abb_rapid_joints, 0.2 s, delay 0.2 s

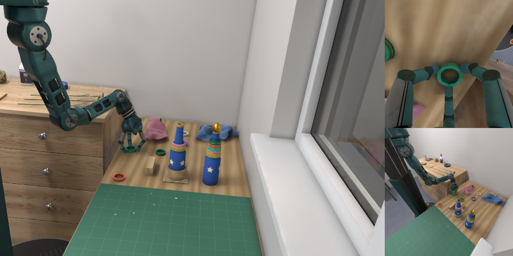R joints -19 13 90 -35 -83 -118, 483 69 16, 0 0 -100, -71 71 0, 50, tips 0 -32 152, 31 18 152, -29 17 153. Torso joints 655. Base. Camera -141 -1241 759, 54 74 -40, 82 -56 9
MoveAbsJ [-18.6,12.8,89.7,-35.4,-83.4,-118.1], vmax, fine, tool0;
g_MoveTo 50.5;
Set_thumb [0.0,-32.2,152.4];
Set_index [30.5,17.6,152.5];
Set_middle [-28.7,16.6,152.7];
Set_torso [654.6];
Set_base [0.0,0.0,0.0];

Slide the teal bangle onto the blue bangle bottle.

MoveAbsJ [-15.1,14.4,101.1,-34.0,-92.2,-128.2], vmax, fine, tool0;
g_MoveTo 32.8;
Set_thumb [0.0,-22.0,149.3];
Set_index [18.0,10.3,148.1];
Set_middle [-15.7,9.6,147.6];
Set_base [0.3,0.0,0.0];
